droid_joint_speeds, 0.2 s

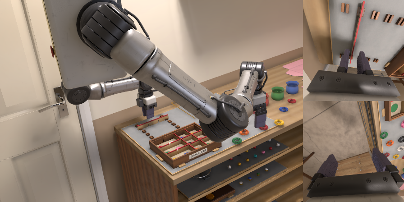R joints 41 15 -55 81 41 -95 48, 526 -78 225, 0 0 -100, 0 100 0, 94. L joints -17 16 13 98 19 -85 2, 276 412 75, 0 0 -100, 21 -98 0, 24. Torso joints 602. Base. Camera -104 -1057 864, 24 87 -43, 94 -31 -11

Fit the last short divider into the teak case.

[0.00, 0.00, 0.00, 0.00, 0.00, 0.00, 0.00, 0.00, 0.09, 0.00, -0.03, -0.16, -0.02, 0.08, -0.02, 0.74, 0.000, 0.000, 0.000, 0.00]
